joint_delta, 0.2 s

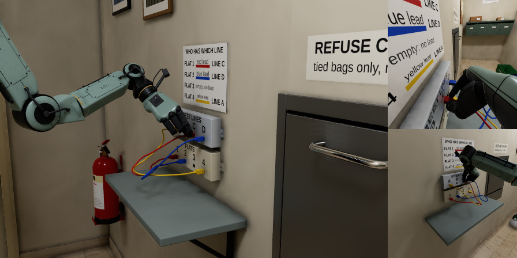R joints -35 22 89 -48 -96 119, 666 195 207, 59 9 -80, 12 -99 -3, 0, tips 18 43 147, 21 71 150, 9 54 75, -14 52 68. Torso joints 806. Camera 428 -977 434, 21 96 -18, 98 -22 0

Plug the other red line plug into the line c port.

R502508487501507501499t506526489i506472488m500500500r500500500
